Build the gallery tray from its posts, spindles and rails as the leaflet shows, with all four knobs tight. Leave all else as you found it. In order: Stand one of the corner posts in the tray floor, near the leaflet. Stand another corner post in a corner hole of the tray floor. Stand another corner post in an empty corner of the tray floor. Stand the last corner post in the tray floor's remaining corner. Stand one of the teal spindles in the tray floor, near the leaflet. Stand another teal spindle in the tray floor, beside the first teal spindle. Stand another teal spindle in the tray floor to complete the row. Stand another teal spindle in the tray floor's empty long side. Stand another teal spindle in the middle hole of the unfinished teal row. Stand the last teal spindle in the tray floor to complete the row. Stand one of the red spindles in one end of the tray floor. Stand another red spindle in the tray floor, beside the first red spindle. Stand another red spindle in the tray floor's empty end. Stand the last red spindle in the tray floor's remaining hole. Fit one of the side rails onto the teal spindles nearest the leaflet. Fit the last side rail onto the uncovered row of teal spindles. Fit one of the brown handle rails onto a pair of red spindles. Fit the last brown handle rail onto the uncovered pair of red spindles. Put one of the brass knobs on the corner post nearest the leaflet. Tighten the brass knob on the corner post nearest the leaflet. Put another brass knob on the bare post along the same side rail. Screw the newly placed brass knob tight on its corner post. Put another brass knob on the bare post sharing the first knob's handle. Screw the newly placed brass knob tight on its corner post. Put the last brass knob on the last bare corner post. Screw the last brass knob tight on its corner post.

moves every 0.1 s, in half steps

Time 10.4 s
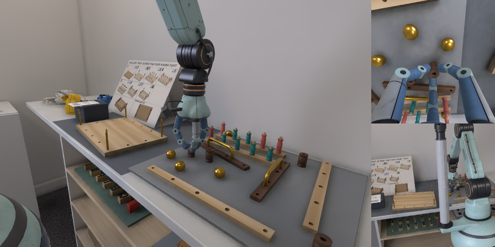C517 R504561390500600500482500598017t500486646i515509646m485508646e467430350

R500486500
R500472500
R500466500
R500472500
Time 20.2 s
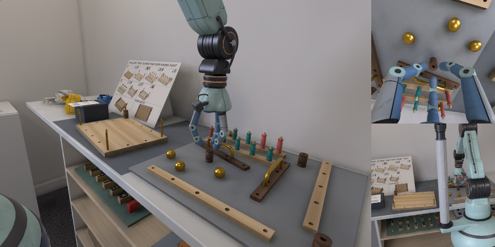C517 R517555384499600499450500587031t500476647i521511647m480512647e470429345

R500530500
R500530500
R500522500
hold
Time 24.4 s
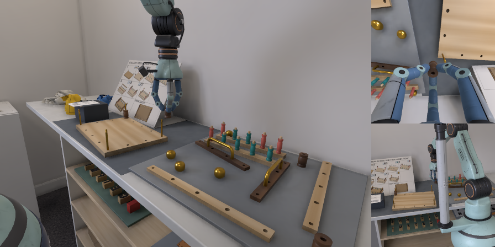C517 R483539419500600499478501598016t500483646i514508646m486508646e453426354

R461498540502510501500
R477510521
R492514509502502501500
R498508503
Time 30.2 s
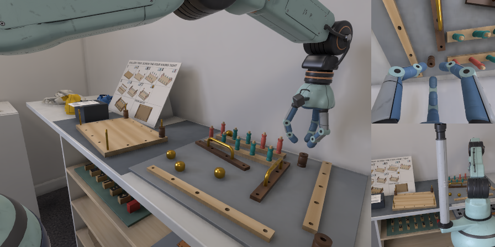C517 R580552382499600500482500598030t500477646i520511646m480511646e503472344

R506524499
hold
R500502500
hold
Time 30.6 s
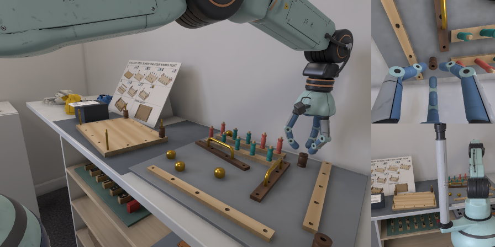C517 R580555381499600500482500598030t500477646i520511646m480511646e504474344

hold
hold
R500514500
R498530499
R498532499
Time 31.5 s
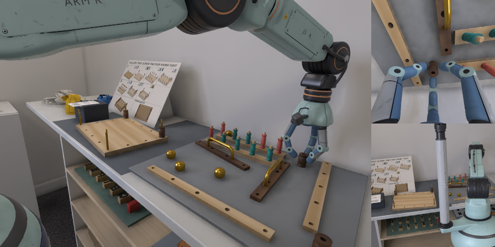C517 R580562381499600500482500598030t500477646i520511646m480511646e505476345

hold
Rt500503500i496498500m504498500
hold
Rt500503501m504498500
Rt500503501i496498500m504498500
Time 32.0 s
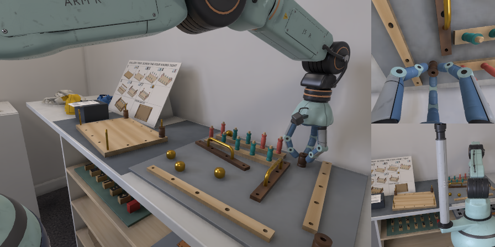C517 R580562381499600500482500598023t500480646i516509646m484510646e505476345

Rt500504500i496498500m504498500
Rt500505500i496498500m504498500
Rt500501500i499500500m501499500
Rt500505498i494497497m506496497
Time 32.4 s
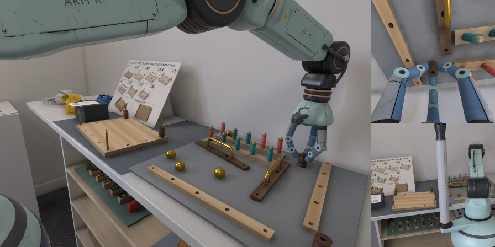C517 R580561381499600500482500598019t500482647i515509647m485509647e505476345

Rt500509495i489493493m511493493
R500498500t500511494i486492491m514492491
R500492500t500510495i487492492m513492492
R500480500i487493493m512493493
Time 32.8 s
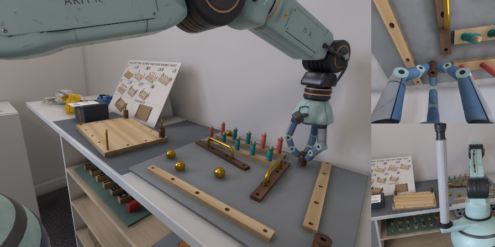C517 R580561381499600500482500598016t500483646i514508646m487508646e504476345

R500468500
R500468500
R500476500
R500488500
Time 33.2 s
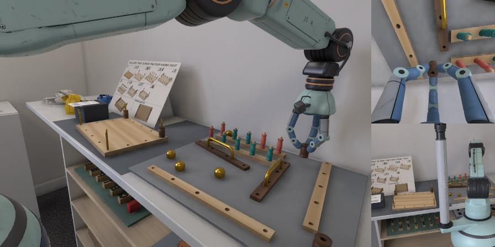C517 R580554381499600500482500598016t500483646i514508646m487508646e504473344

hold
R500500500
hold
R500496500
R494476501
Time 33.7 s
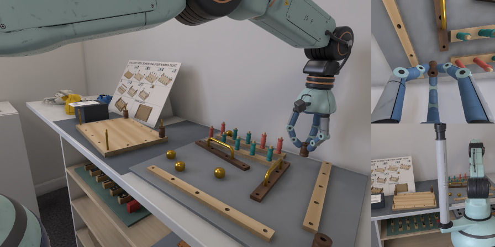C517 R580553381499600500482500598016t500483646i514508646m487508646e504473344

R485454505
R456448515
R426454525
R407470532
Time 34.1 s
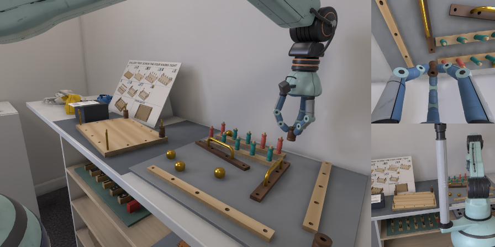C517 R569543386500600500482500598016t500483646i514508646m487508646e497458345

R401488535
R400496537
R398496536
R399496534
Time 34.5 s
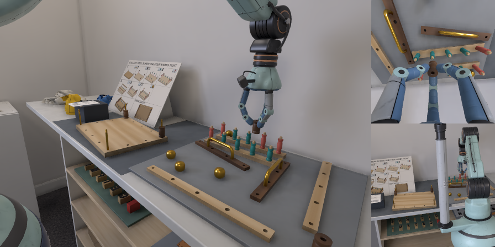C517 R547542394500600500482500598016t500483646i514508646m487508646e484442347

R401496535
R401498535
R401498535
R400496537
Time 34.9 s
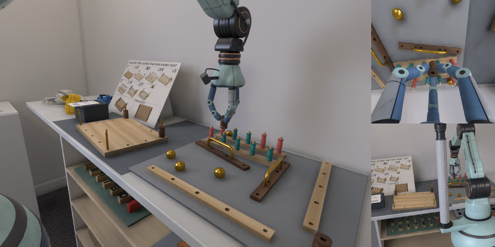C517 R528541400500600500482500598016t500483646i514508646m487508646e472433349

R400496537
R399498534
R401498535
R401496535
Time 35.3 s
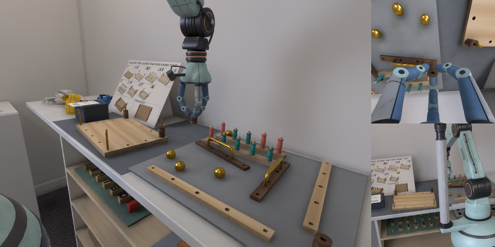C517 R503541410500600500482500598016t500483646i514508646m487508646e462428351

R401498535
R401496535
R401498535
R402496536
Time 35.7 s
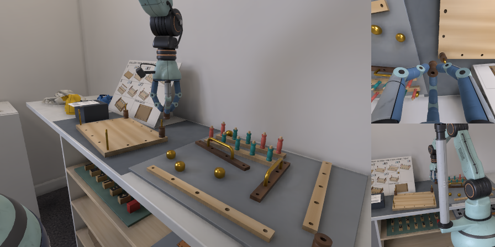C517 R481540418500600499482501598016t500483646i514507646m487508646e453425353

R402496536
R401498535
R401498535
R400498537
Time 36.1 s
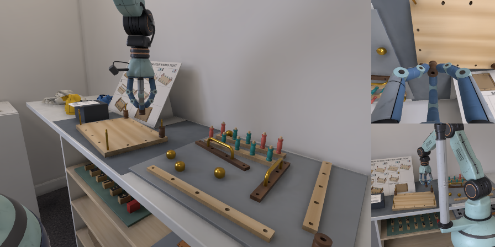C517 R459539426501600499482501598016t500483646i514507646m487508646e444424356

R400496537
R401496535i487494493
R399496534
R401498535
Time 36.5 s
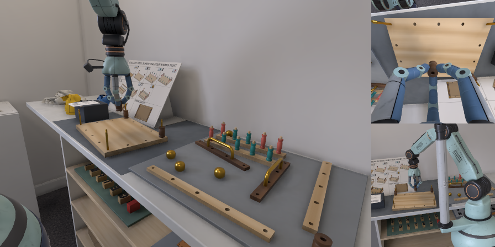C517 R437538434501600499482501598016t500483646i514508646m487508646e436426360

R400498537
R400496537
R401496535
R401498535
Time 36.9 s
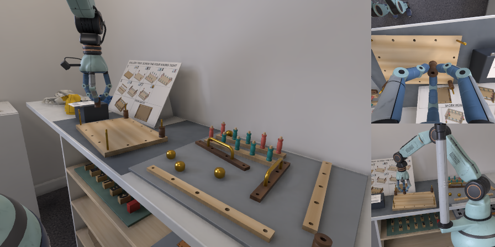C517 R415538442501600499482501598016t500483646i514508646m487508646e426430366

R403498534
R415500532
R428506526
R454516517
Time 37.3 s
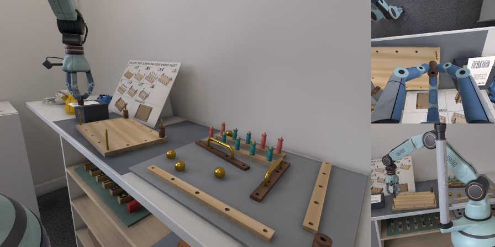C517 R398539448501600499482501598016t500483646i514508646m487508646e417436372

R479520508
R492512505
hold
hold
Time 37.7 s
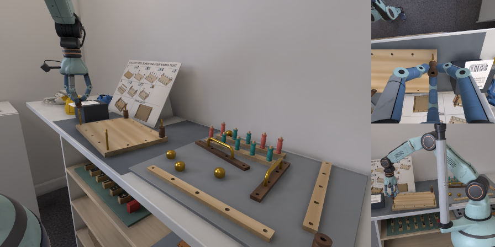C517 R396541449500600500482501598016t500483646i514508646m487508646e416438374

R501500498
hold
Ri486495493m512492493
hold
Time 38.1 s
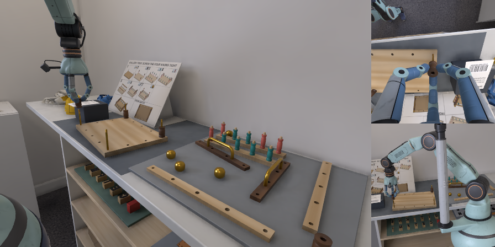C517 R396541449500600500482500598016t500483646i514508646m487508646e416437373

hold
R500508500
R500514500
R500516500
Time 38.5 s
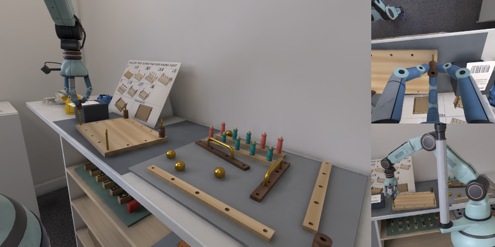C517 R396543449500600500482500598016t500483646i513508646m486508646e416438374

R500518500
R500524500
R502530501
R502536501
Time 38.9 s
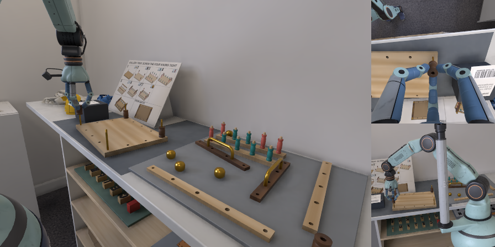C517 R396549449500600499482501598016t500483646i513508646m486508646e415440376

R500538500
R500542500
R500542500
R500534500
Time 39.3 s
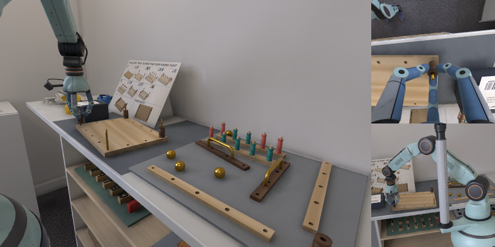C517 R396558449500600499482501598016t500483646i513508646m486508646e415444379

R500522500i487494493m513494493
R500512500
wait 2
Rt500505498i493497497m506496497
R500502500t500499500i499500500m500499500
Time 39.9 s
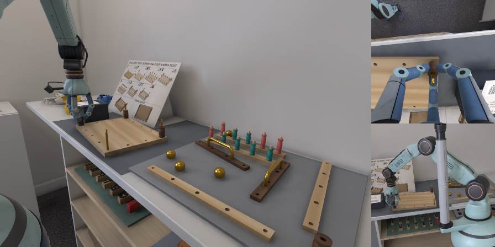C517 R396559449500600500482500598017t500483646i514508646m486508646e415445380

Rt500498500i502501500m498501500
Rt500496500i503502500m497502500
Rt500496500i503502500m497502500
hold
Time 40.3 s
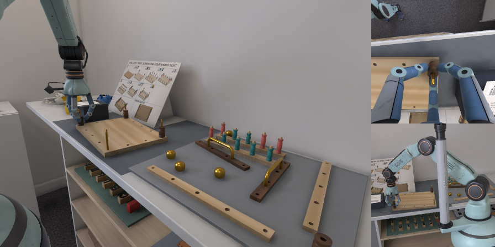C517 R396560449500600500482500598024t500479646i517510646m483510646e415446380

Ri503501500m497502500
Ri503501500
R500486500t500499500m498501500
R500462500
R504434498
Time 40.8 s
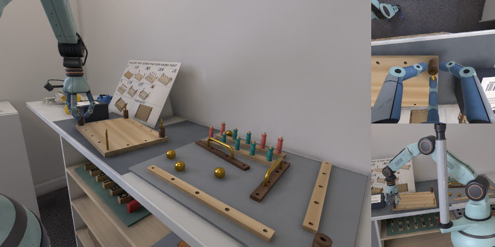C517 R396556449500600500482500598029t500477646i520511646m481511646e415444378

R507412493
R523412479
R545430457
R565458441
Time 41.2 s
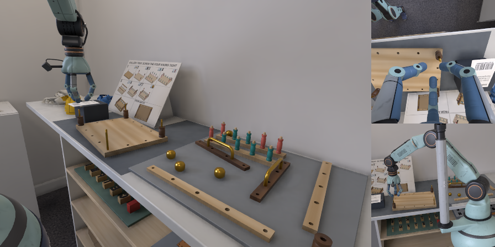C517 R401538444500600500482500598030t500477646i520511646m481511646e419432369

R574486433
R578504431
R579510429
R579510429
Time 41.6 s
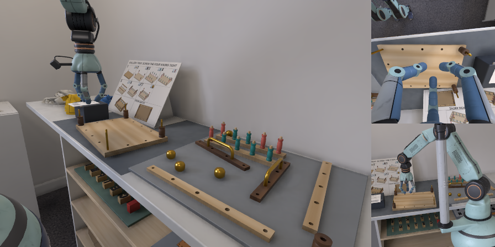C517 R418537429500600500482500598030t500477646i520511646m481511646e428423358

R579508429
R578508431
R578508431
R578508431
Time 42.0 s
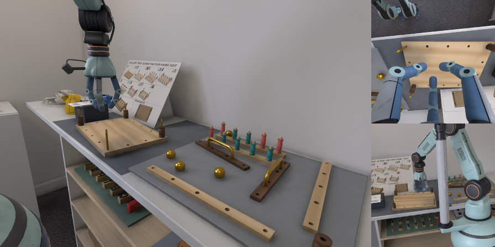C517 R435539413499600500482500598030t500477646i520511646m481511646e434417348

R579510429
R579510429
R579508429
R578508431
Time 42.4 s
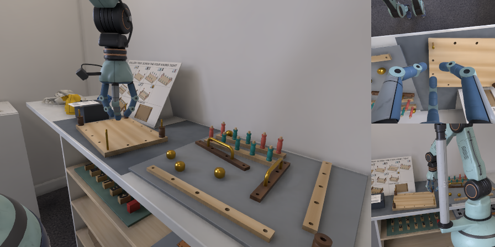C517 R452541397499600500482500598030t500477646i520511646m481511646e440414339

R578508431
R578508431
R578508431
R579510429
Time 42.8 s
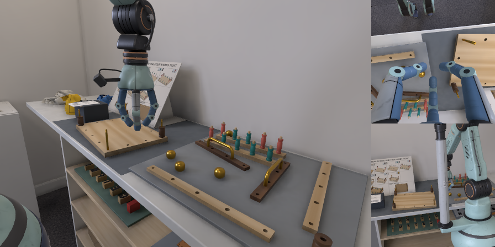C517 R469543382499600500482499598030t500477646i520511646m481511646e444412332

R581508430
R580508432
R578508431
R579508429
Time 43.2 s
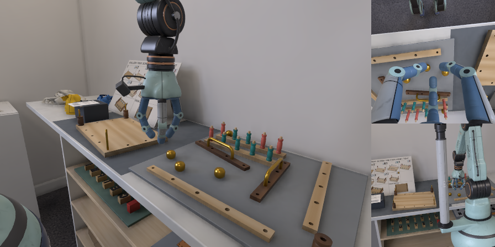C517 R484544368499600501482499598030t500477646i520511646m481511646e449412328

R581508430
R580510432
R581510430
R583508431
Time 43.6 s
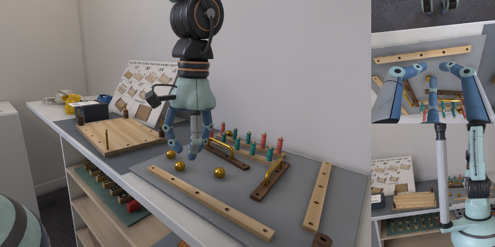C517 R501546352499600501482499598030t500477646i520511646m481511646e456414325

R583508431
R581508430497500498500
R581508430
R581508430
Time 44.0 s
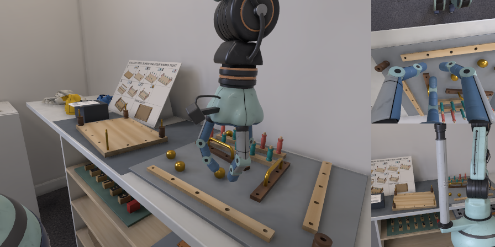C517 R519548336499600500482500598030t500477646i520511646m481511646e467418322

R581508430
R581508430
R580508432
R575510436
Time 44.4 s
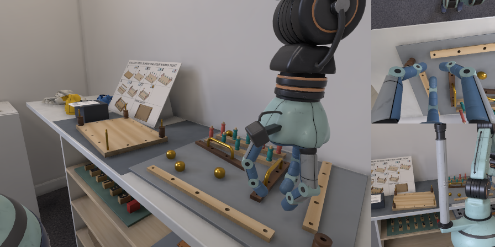C517 R538550319499600500482500598030t500477646i520511646m481511646e478423316

R565514444
R549518459
R528522477
R511518490
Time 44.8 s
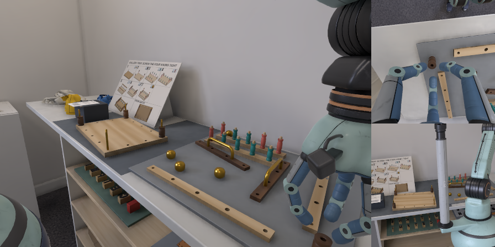C517 R549554310499600500482500598030t500477646i520511646m481511646e486429312

R504508498
hold
hold
hold
hold
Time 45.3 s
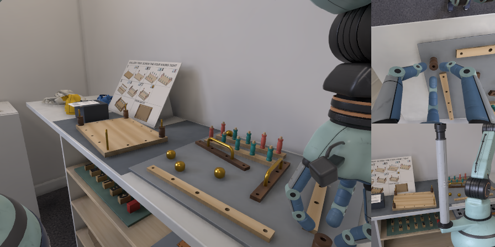C517 R549555309499600500482500598030t500477646i520511646m481511646e487430312

R499516502
R499530502
R500530500
R500522500
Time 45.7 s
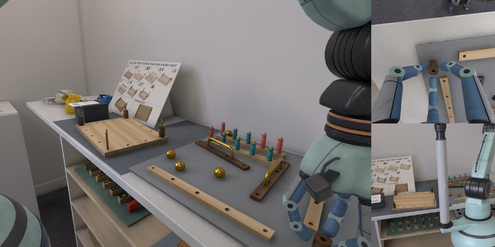C517 R549560309499600500482500598030t500477646i520511646m481511646e489432312

hold
R500504500
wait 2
Rt500504501i497498501m503498501
hold
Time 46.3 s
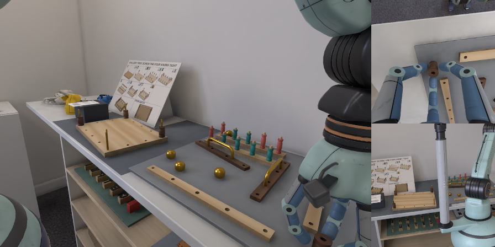C517 R549561309499600500482500598029t500477646i520511646m481511646e490433312

Rt500504500i496498500m504498500
Rt500506500i495497500m505497500
Rt500506500i495497500m505497500
Ri495497500
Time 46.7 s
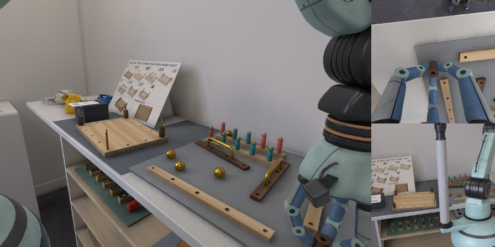C517 R549561309499600500482500598019t500483647i516509647m485509647e490433312

Rt500503498i496498497m504498497
Rt500506496i491495494m509495494
Rt500511494i486492491m514492491
hold
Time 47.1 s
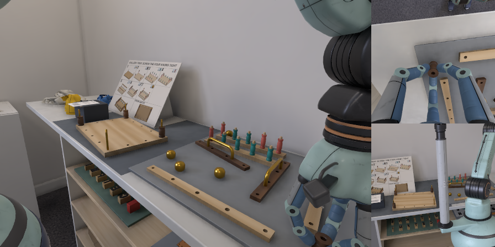C517 R549561309499600500482500598017t500484647i514508646m486508646e490433312

Rt500510495
Rm513493493
hold
R500498500
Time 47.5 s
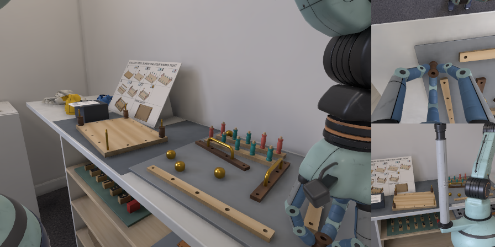C517 R549561309499600500482500598016t500484646i514508646m486508646e490433312

R500492500
R500478500
R500468500
R500470500
